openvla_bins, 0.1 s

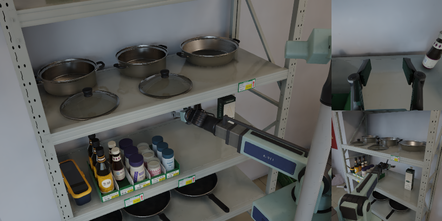R 70 4 1711, -40 -16 90, 90 -25 36, 63. Base. Camera 1075, -5 -86 -51

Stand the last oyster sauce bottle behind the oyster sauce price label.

140 121 141 130 134 131 166 128 128 128
